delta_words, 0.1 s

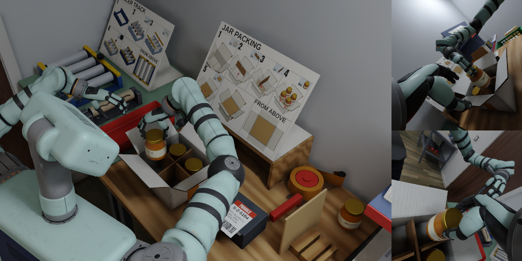R -126 878 929, -2 100 0, -99 -2 15, 49, tips 13 8 105, 19 69 106, 4 70 105. L -253 841 991, 49 86 -9, -85 50 15, 56, tips 13 -5 104, 18 -73 105, 4 -74 105. Base. Camera 1084, 0 68 74, 100 0 0

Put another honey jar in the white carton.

R right 1 down 6 tipaway 0 close 15t504545484i498471493m501484496 L left 1 away 1 open 1t500500500i500500500m500500500 B500500500
